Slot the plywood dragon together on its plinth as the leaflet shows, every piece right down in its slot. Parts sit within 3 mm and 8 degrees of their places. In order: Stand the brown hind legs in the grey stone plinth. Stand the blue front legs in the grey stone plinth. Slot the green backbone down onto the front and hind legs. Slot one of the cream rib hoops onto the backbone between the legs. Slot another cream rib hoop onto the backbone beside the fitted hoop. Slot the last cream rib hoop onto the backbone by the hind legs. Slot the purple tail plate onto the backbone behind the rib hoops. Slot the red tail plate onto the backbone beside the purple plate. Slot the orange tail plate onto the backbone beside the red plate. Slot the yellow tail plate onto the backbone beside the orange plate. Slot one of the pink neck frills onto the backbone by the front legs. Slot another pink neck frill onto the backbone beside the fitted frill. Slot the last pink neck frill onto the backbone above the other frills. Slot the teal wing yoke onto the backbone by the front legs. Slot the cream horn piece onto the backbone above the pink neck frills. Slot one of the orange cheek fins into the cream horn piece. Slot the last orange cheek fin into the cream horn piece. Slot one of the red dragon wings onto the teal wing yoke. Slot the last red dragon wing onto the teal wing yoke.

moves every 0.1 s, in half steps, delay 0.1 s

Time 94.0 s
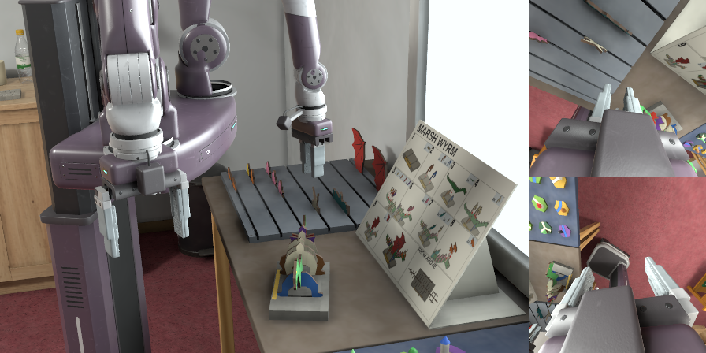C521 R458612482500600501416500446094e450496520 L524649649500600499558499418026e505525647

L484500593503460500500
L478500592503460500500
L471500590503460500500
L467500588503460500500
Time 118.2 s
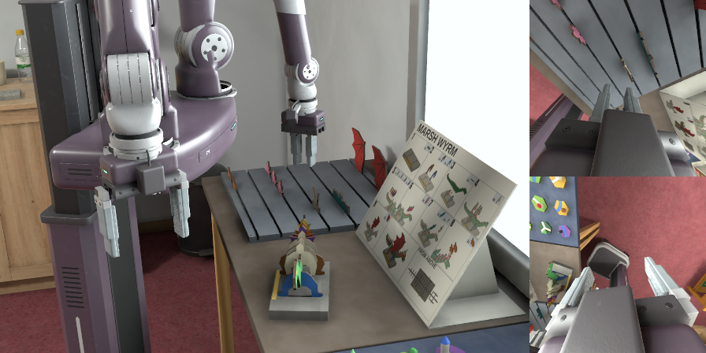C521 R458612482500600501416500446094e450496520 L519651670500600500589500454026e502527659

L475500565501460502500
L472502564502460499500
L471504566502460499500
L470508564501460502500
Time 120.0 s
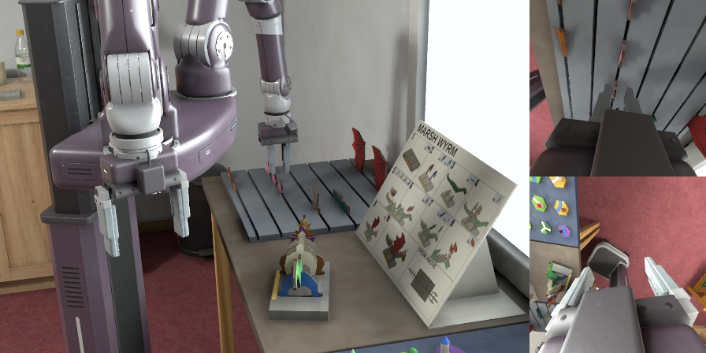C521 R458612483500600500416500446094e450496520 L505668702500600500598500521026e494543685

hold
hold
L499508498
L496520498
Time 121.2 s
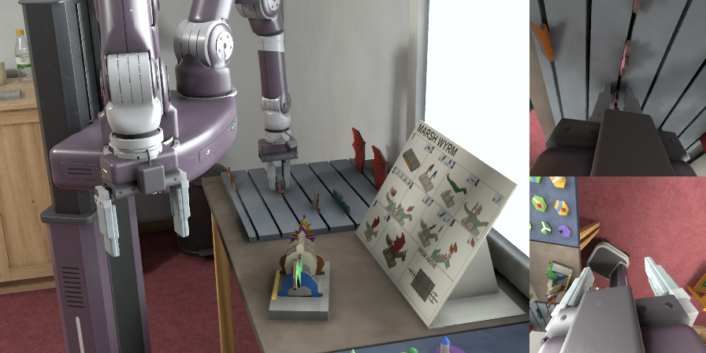C521 R458612483500600500416500446094e450496520 L505679701500600500598500521026e496554688

L500500500500500500474
hold
L500498500
hold
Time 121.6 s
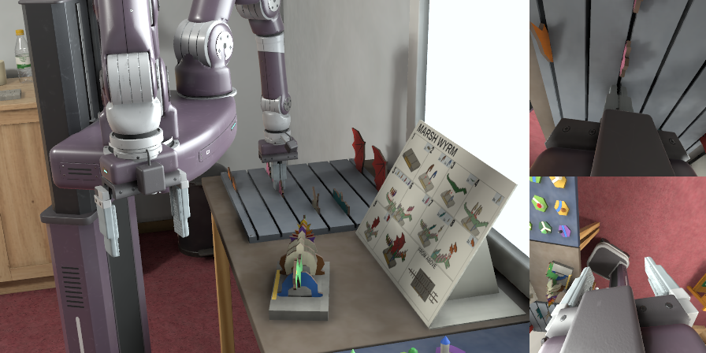C521 R458612483500600500416500446094e450496520 L504679701500600500598500521004e496554688

L500496500
L502476499
L500454497
L503428493500502500500
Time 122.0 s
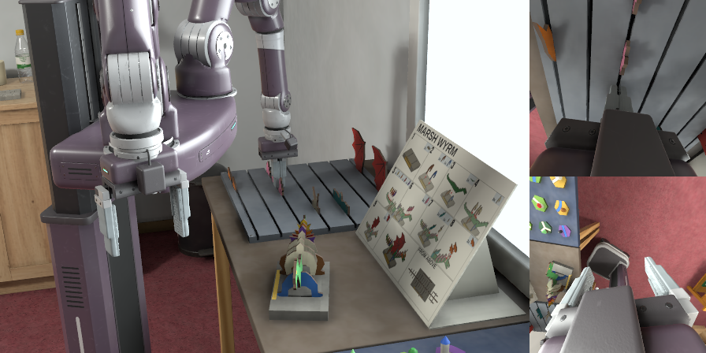C521 R458612483500600500416500446094e450496520 L505676702500600500598500521004e496552688

L505410484498506501500
L514400468498512501500
L521406448498518501500
L530426426498528501500
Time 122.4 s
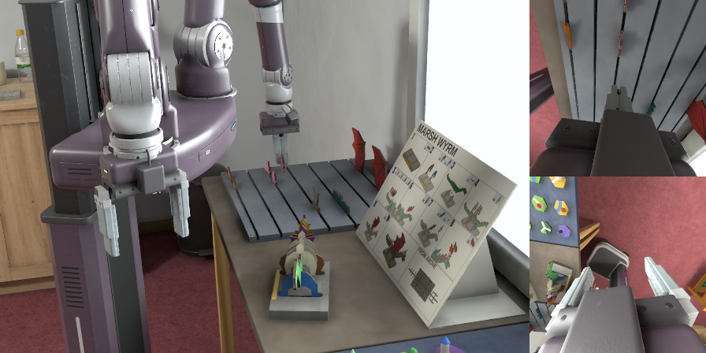C521 R458612483500600500416500446094e450496520 L507657697500600501599500515004e494536680

L536450410498534501500
L541472399497538500500
L543488392497540500500
L541498389497540500500e533490439
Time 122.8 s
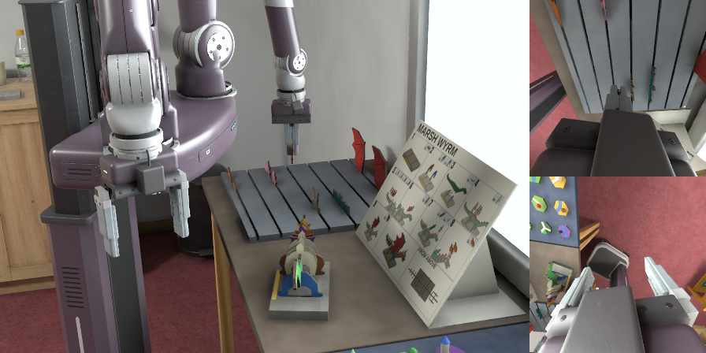C521 R458612482500600500416500446094e450496520 L514648678500600501600500490004e496525666

L536500390497540500500e531494438
Re501500502 L532500388497540500500e530496436
L530500387497540500500e525500432
L525500388497540500500e518502430
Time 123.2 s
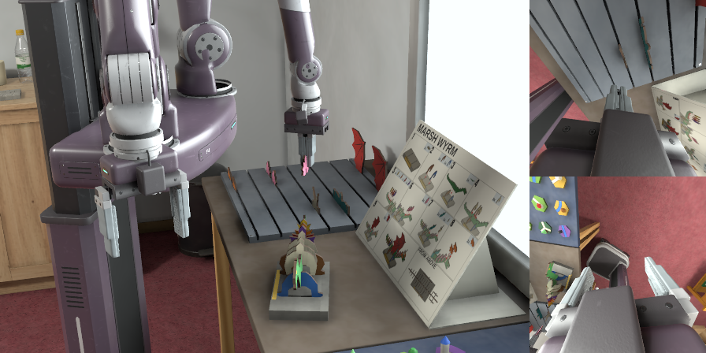C521 R458612482500600500416500446094e451496520 L522648656500600502593501462004e503523652

L519500390496540501500e512502432
L514500389496540501500e508504433
L511500389497540500500e502504432
Re500498500 L507500387497542500500e496506434
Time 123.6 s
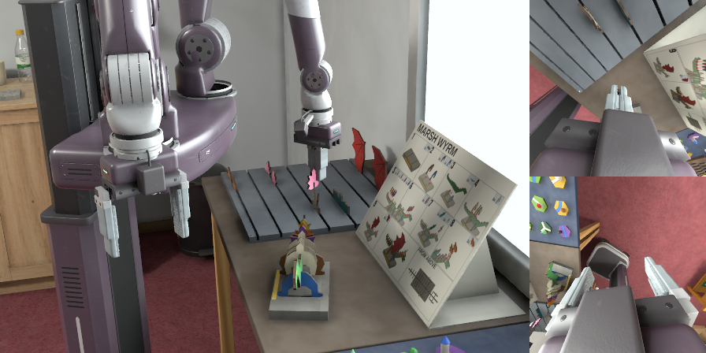C521 R458612482500600500416500446094e450496520 L526648633500600501578501437004e506524637

L501500386497542500500
L495500387496540501500
L491500388497540502500
L488498388498540501500
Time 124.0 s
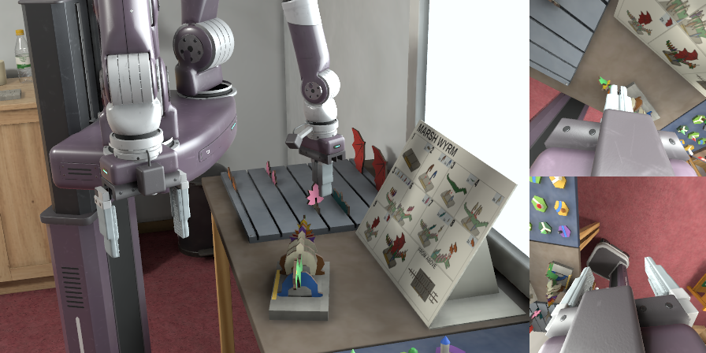C521 R458612482500600500416500446094e450496520 L527648609500600501556501417004e504525623

L485498387498542501500
L481500388497540502500
L478500388497540502500
L475500390497540500500
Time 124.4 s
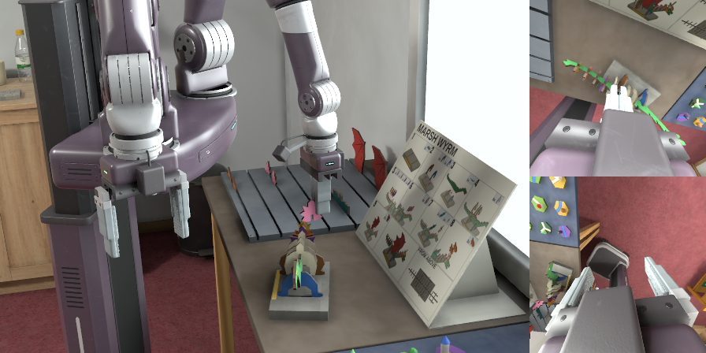C521 R458612482500600500416500446094e450496520 L524648586500600501530501405004e502528609

L472502389497540500500
L471508395498538501500
L473514401498536501500
L479522426498526501500
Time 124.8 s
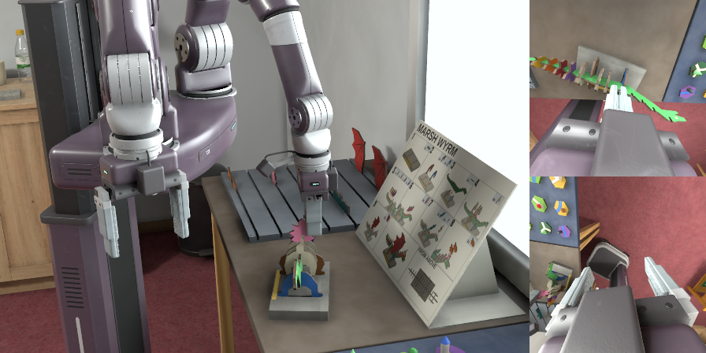C521 R458612482500600500416500446094e450496520 L519649563500600501502501400004e498533596

L486526453496518501500
L493518480
hold
L498500501500500500500
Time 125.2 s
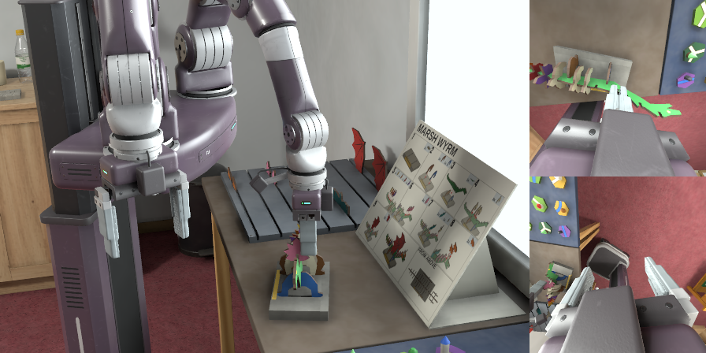C521 R458612482500600501416500446094e450496520 L516654554500600500491500400004e496539589

hold
hold
L501504502501500502500
L502510503
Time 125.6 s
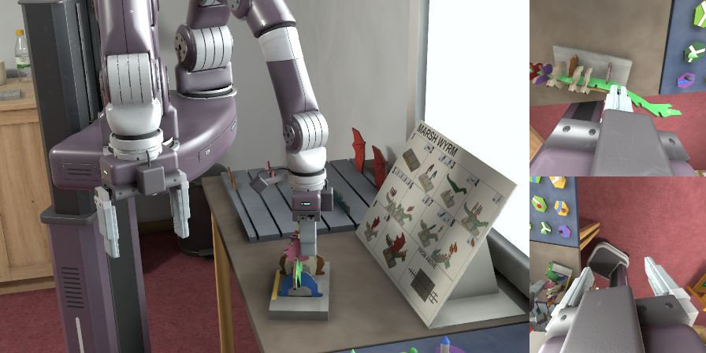C521 R458612482500600501416500446094e450496520 L516654554500600500491500400004e496539589

L502514503
L501514502
L501514502
L500516503
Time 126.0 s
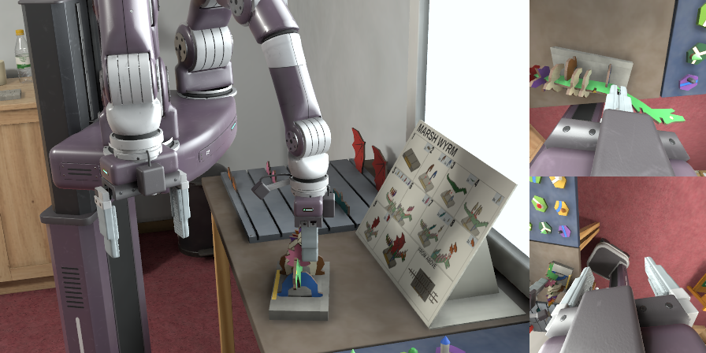C521 R458612482500600501416500446094e450496520 L517657554499600501491501400004e497541588

L497516502
L498514501
L500514503
L500512503
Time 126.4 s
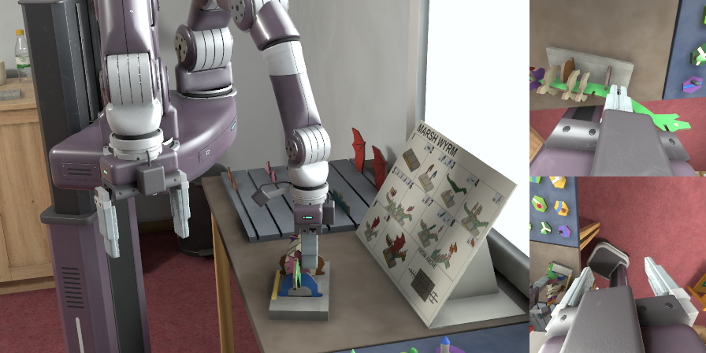C521 R458612482500600501416500446094e450496520 L517660554499600501491501400004e498544587

L500510503
L500506503
hold
L498500501
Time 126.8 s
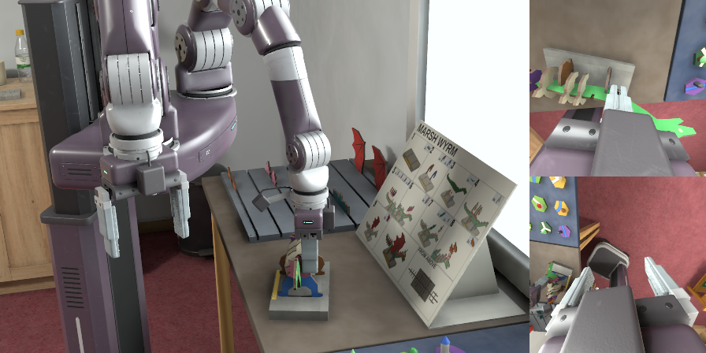C521 R458612482500600501416500446094e450496520 L517663554499600501491501400004e498546587

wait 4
L500498503
hold
hold
L500498503501500502510
L500498503500500500509
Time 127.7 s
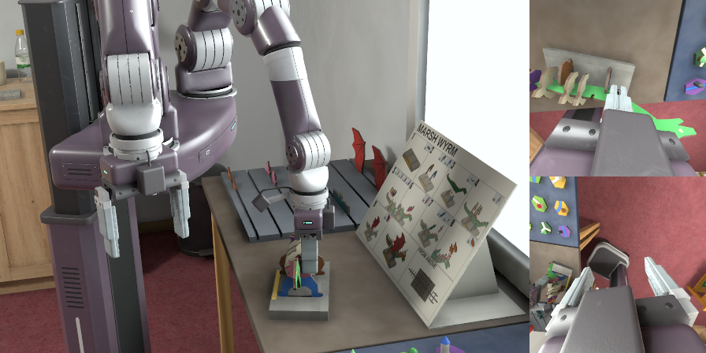C521 R458612482500600501416500446094e450496520 L517663554499600501491501400004e498546586

L498494501
L498472501
L500448503
L502436506500498500500
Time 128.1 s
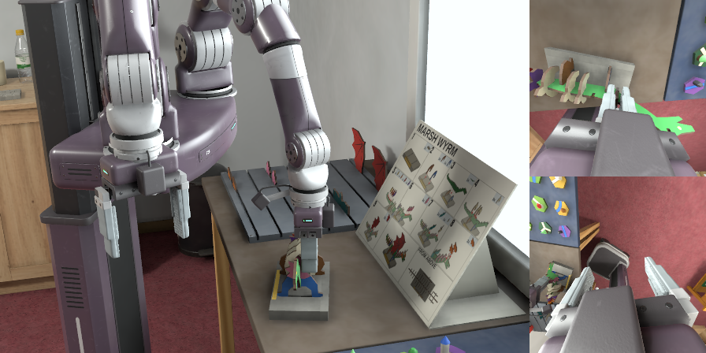C521 R458612482500600501416500446094e450496520 L517660554499600501491501400013e498544587

L502438513501496502500
L507452540500488500500
L513468569500478500500
L519482595500472500500
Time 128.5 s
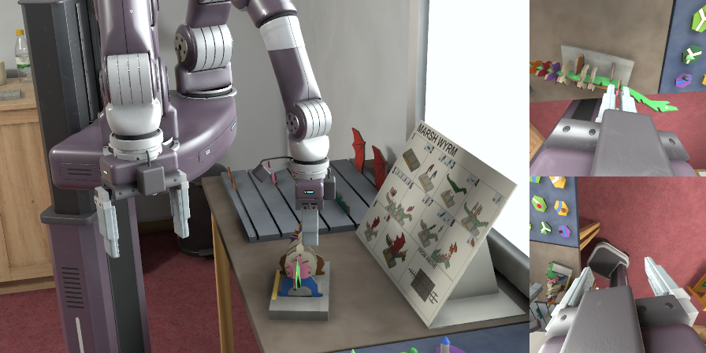C521 R458612482500600501416500446094e450496520 L517648558499600500495500400013e497534593

Re500498500 L520490606500468500500e509474560
L520496614502464499500
L519500615502464499513
L517500616502464499500
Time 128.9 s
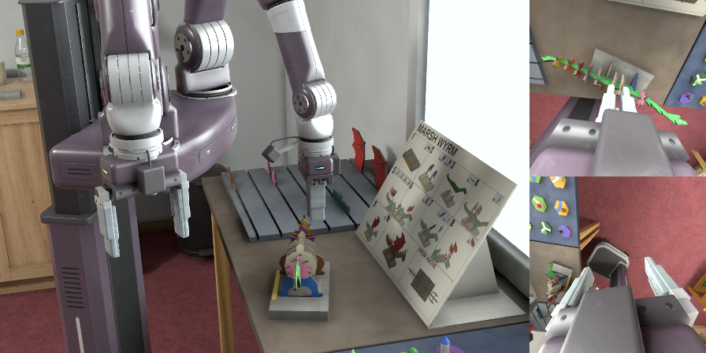C521 R458612482500600501416500446094e450496520 L522646579499600499518499402013e499528605

L516500614502464499500
L513500617502464499500
L511500618503464500500
L506500617503464500500
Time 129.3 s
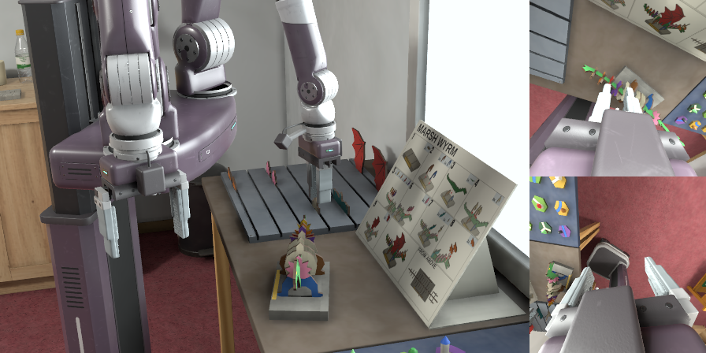C521 R458612482500600501416500446094e450496520 L525645602500600499543499410026e502524618

L503500616502464499500
L501500618502464499500
L498500617503464500500
L494500618503462500500
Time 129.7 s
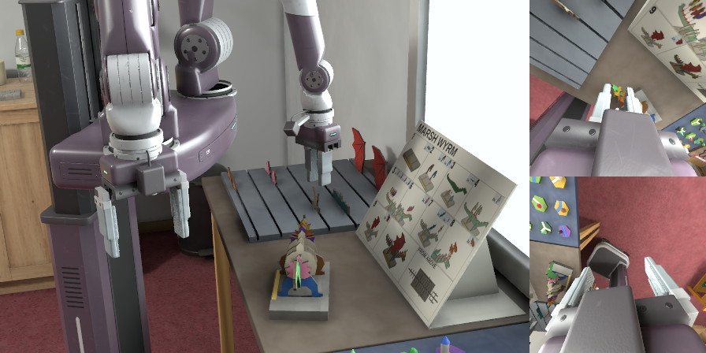C521 R458612482500600501416500446094e450496520 L526645626500600498565499424026e504522632

L488500617503464500500
L484500618504464499500
L478502617504464499500
L476502614503464500500
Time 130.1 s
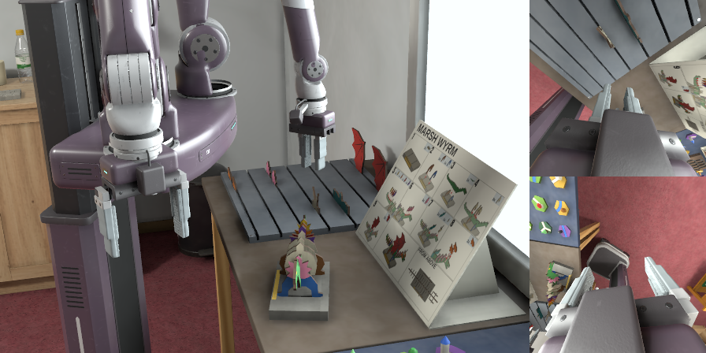C521 R458612482500600501416500446094e450496520 L523645650500600499583499444026e503521648

L474500615503462500500
L470498615503464500500
L466500613504464502500
L465500612504464502500
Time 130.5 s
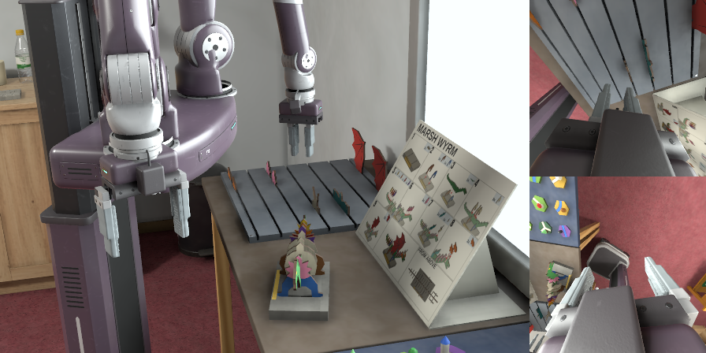C521 R458612482500600501416500446094e450496520 L518646673501600499595499467026e499522662

L462500611503464500500
L460502613501464502500
L458506609501466502500
L459520606504466502500
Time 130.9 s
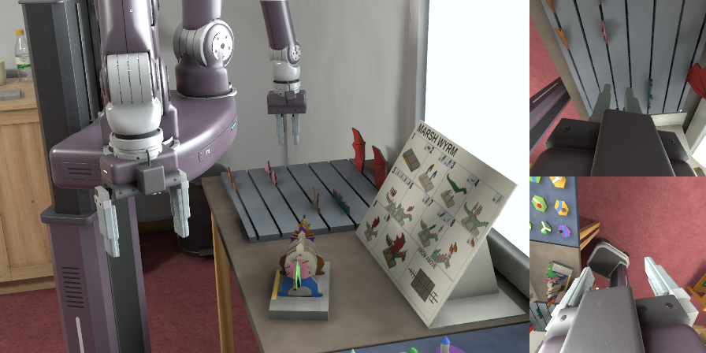C521 R458612482500600501416500446094e450496520 L511646696501600499600499493026e494524675

L460536598504468502500
L467560581501474502500
L476580559501480502500
L486582535503488500500
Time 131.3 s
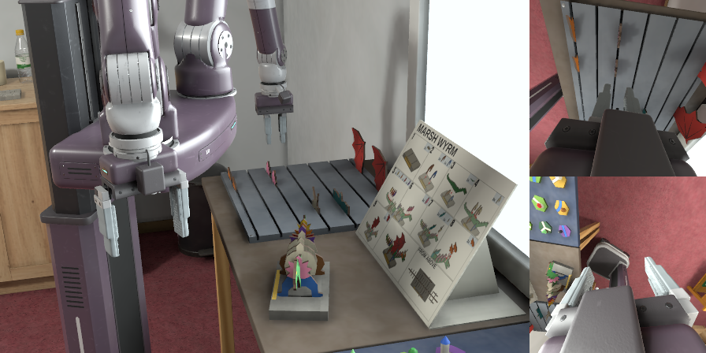C521 R458612482500600501416500446094e450496520 L503653716500600499599500515026e490533689

L493568517
L497540507
hold
L500500500
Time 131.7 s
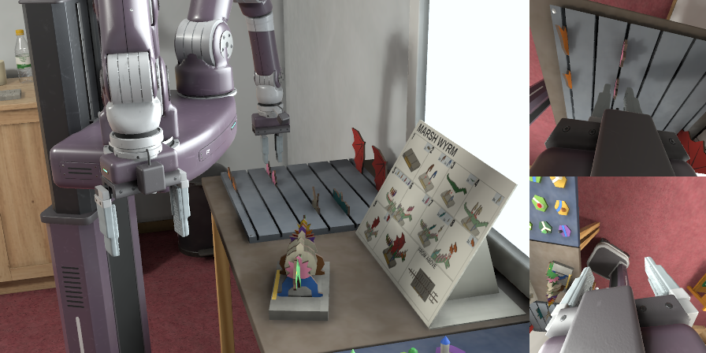C521 R458612483500600500416500446094e450496520 L501667721500600499598500521026e490545696

hold
hold
hold
L500500497
hold
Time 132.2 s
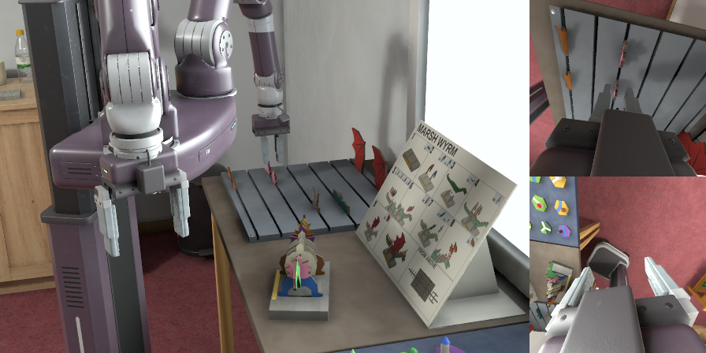C521 R458612483500600500416500446094e450496520 L501668721500600500598500520026e490546696

hold
hold
L502510499
L502522499
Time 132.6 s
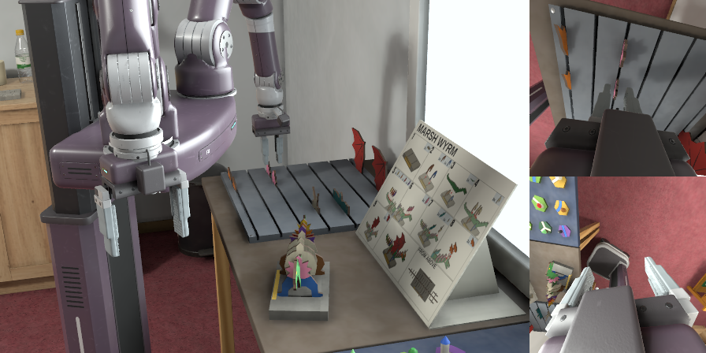C521 R458612483500600500416500446094e450496520 L501668721500600500598500520026e490546696

L500536500
L500542500
L500538500
L500526500
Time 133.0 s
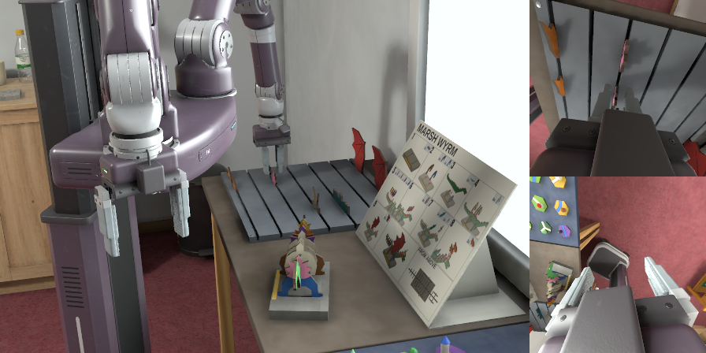C521 R458612483500600500416500446094e450496520 L501676720500600500598500520026e491552698

L499516498
L500506500
L499502498
hold
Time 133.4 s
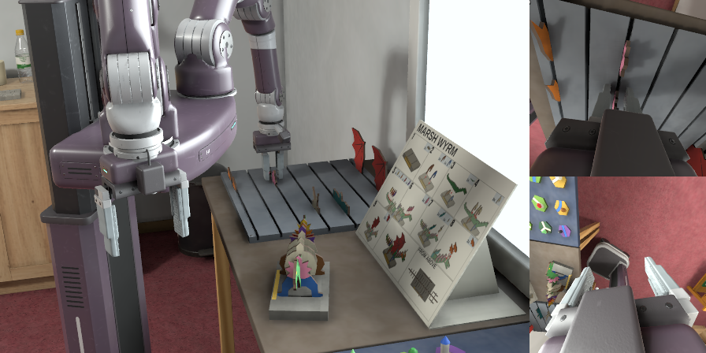C521 R458612483500600500416500446094e450496520 L501679721500600500598500520026e492556699

L499500498498500501474
hold
hold
hold
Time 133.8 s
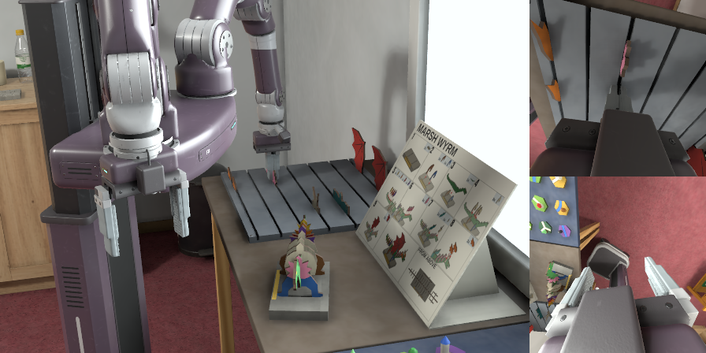C521 R458612483500600500416500446094e450496520 L501679720500600499598501520004e492556699

L500494500
L502476499
L502454499
L504428495
L505410486500504500500
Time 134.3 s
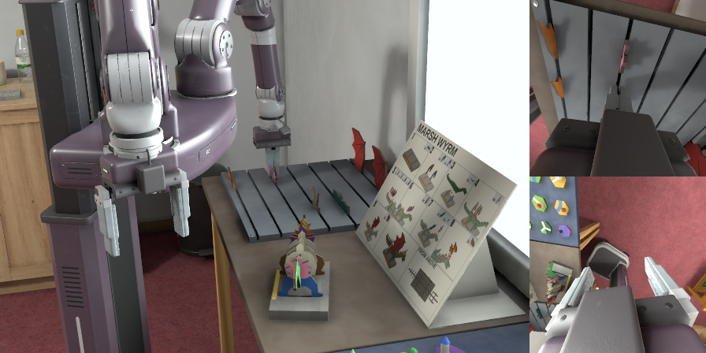C521 R458612483500600500416500446094e450496520 L501674721500600499598500520004e491552698

L511400470500510500500
L517402455500514500500
L525418432498520501500
L532440415498526501500
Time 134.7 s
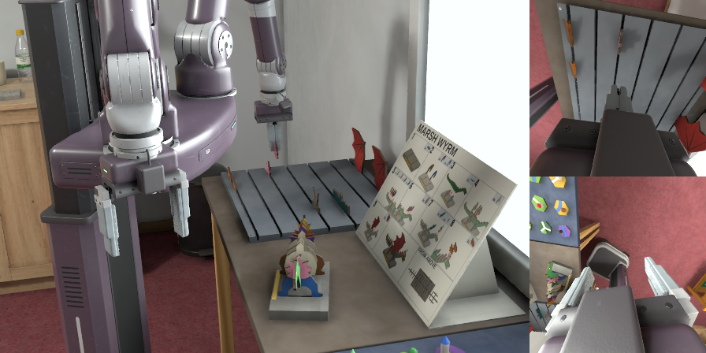C521 R458612483500600500416500446094e451496520 L503655715500600501599500515005e490534689

L537466401497530500500
L540484395497534500500
L539496393497534500500
L537500391497534500500
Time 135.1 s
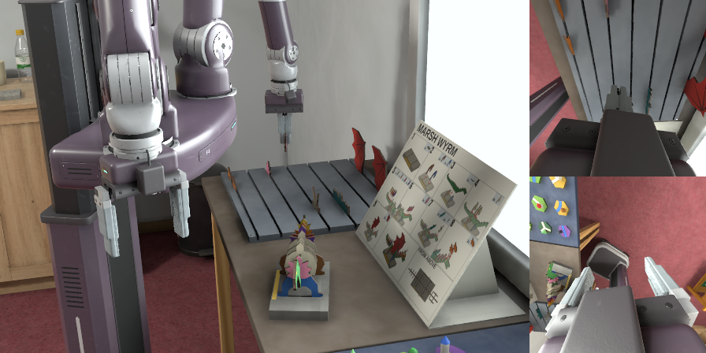C521 R458612482500600500416500446094e450496520 L511646696500600501600500493005e494524675

L536500390497536500500
L534500387497536500500
L530500387497536500500
L528500388497536500500
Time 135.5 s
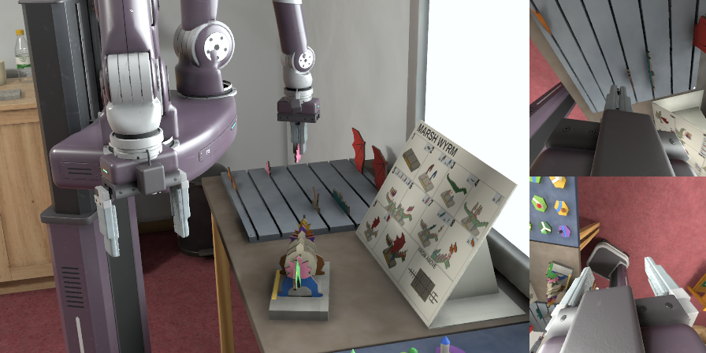C521 R458612482500600500416500446094e450496520 L518646673499600501595501469005e501522662

L524500386497534500500
Re500498500 L520500384497534500500e509502427
L516500385497536500500
L512500383497536500500
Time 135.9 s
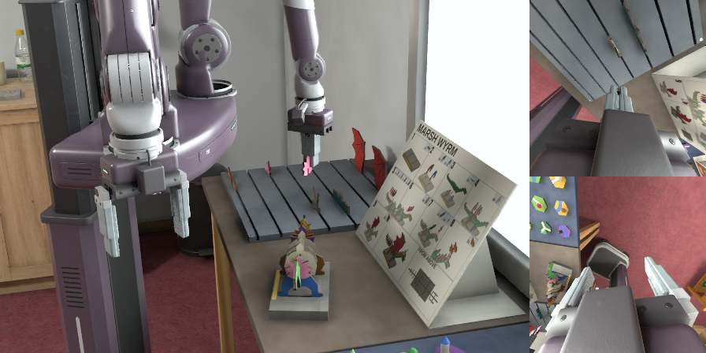C521 R458612482500600500416500446094e450496520 L524646650500600502584501446005e505521646

L509502383496536501500
L504500383496536501500
L502500383496536501500
L497500384497536500500
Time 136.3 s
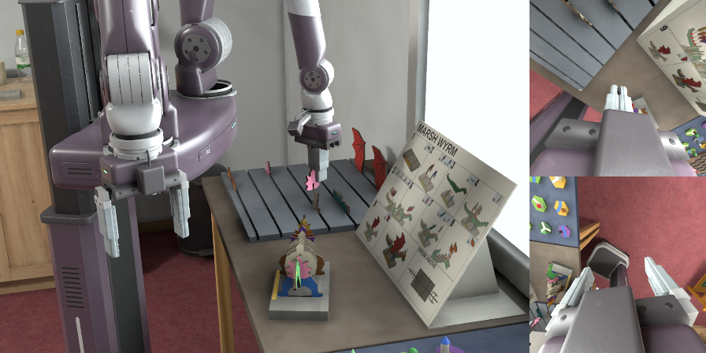C521 R458612482500600500416500446094e451496520 L526646626500600501567501426005e505522631

L493500384497536500500
L488500385496536501500
L487500383497536502500
L486500385498536501500
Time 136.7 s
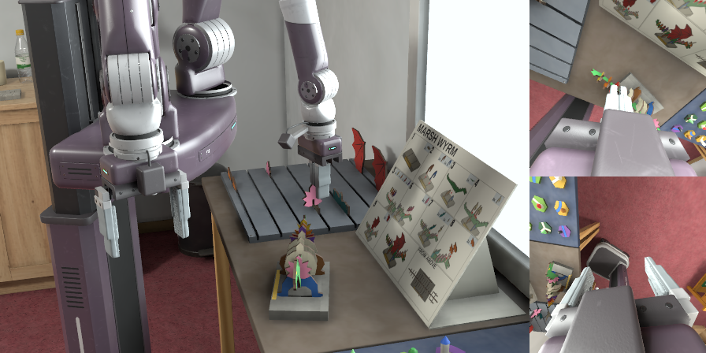C521 R458612482500600500416500446094e451496520 L525646602501600501546501411005e503524616

L482498387497534500500
L479498389496534501500
L478500390497534502500
L476502389498534501500
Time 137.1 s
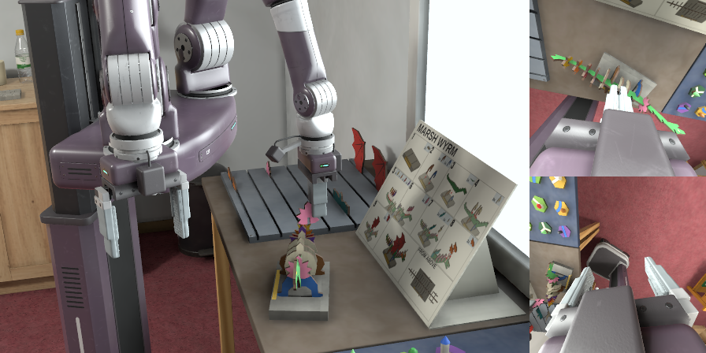C521 R458612482500600501416500446094e451496520 L522646578501600501522501402005e500527603

L476504392498534501500
L477508400498530501500
L484514423497524500500
L488518449497516500500
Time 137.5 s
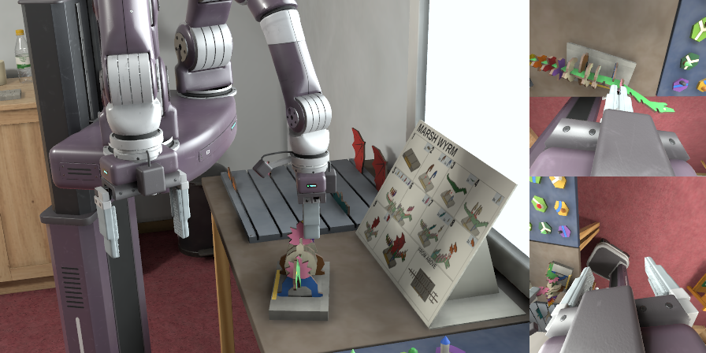C521 R458612482500600500416500446094e451496520 L517647555500600501499501400005e496533591

L492512476
L497504492498504501500
hold
L498500501500500500500
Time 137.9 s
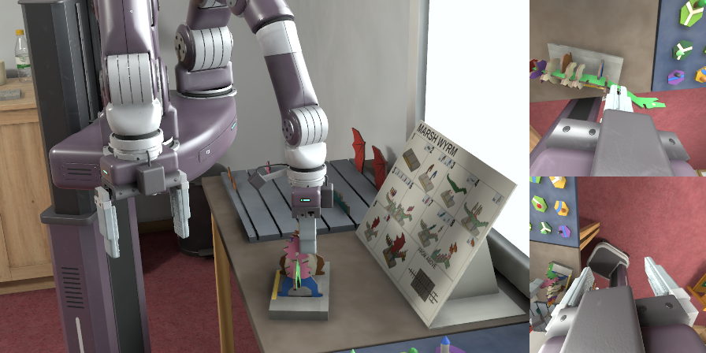C521 R458612482500600501416500446094e451496520 L516649548500600500491500400005e496537587

hold
hold
L500498503
hold
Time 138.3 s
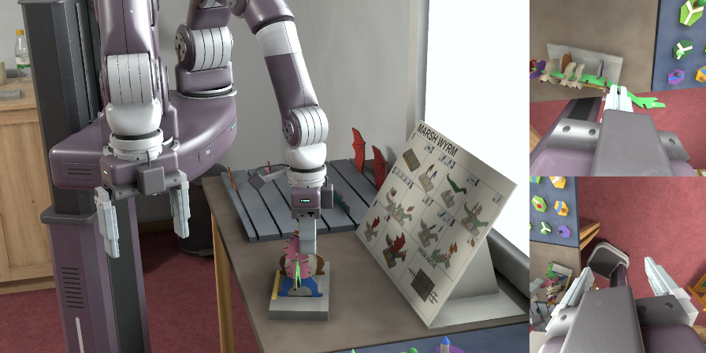C521 R458612482500600501416500446094e450496520 L516650548500600500491500400005e496537586

L501498504
L499498506
hold
hold
hold
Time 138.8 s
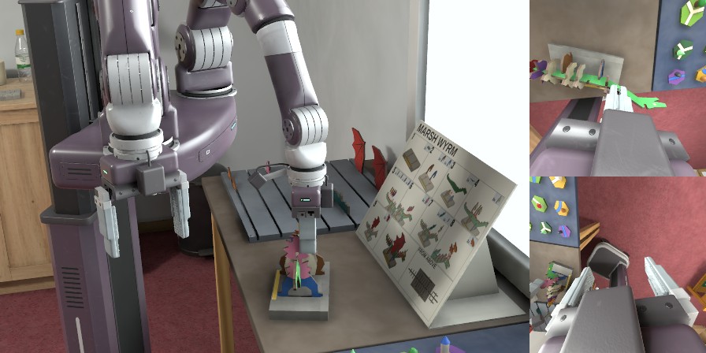C521 R458612482500600501416500446094e450496520 L516650549500600500491500400005e496537587

L500504500
L500510500501500502500
L500514500
L500514500
L500514500
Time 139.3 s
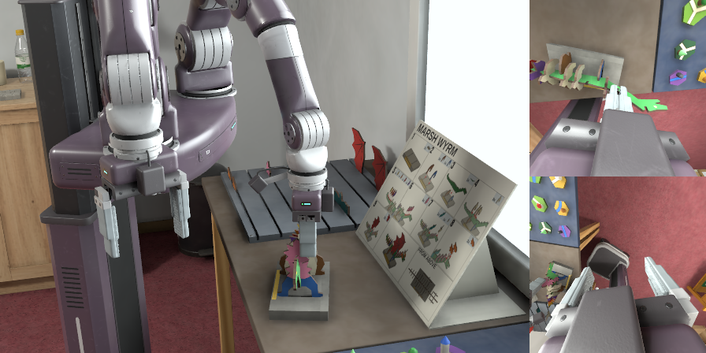C521 R458612482500600501416500446094e450496520 L516652548499600501491501400005e496539586

L498514501
L500514503
L500516503
L500514503
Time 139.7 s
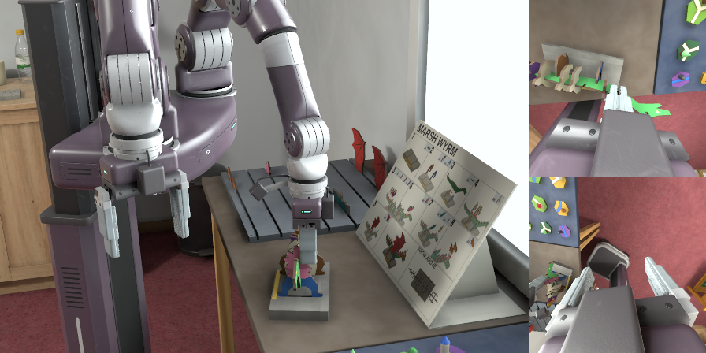C521 R458612482500600501416500446094e451496520 L516655548499600501491501400005e497542585

L500512503
L500510503
L500506503
hold
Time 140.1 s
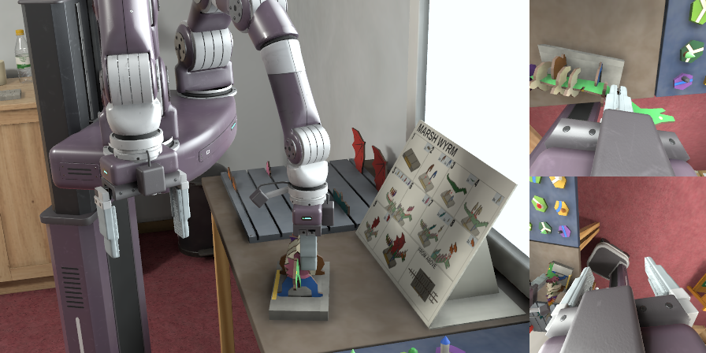C521 R458612482500600501416500446094e450496520 L516658548499600501491501400005e497544584

hold
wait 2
L498500501
hold
hold
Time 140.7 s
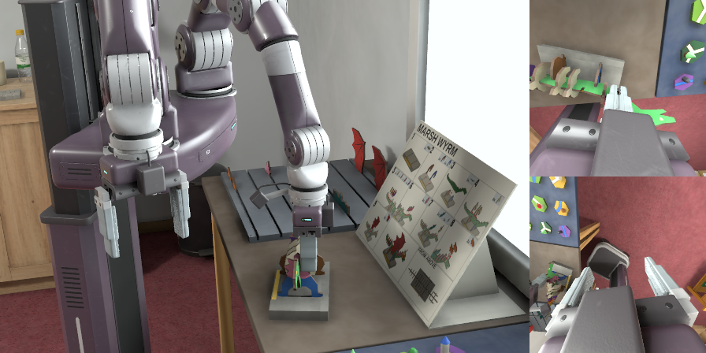C521 R458612482500600501416500446094e450496520 L516659548499600501491501400005e497544584

L498498501
hold
hold
L500498503500500500510
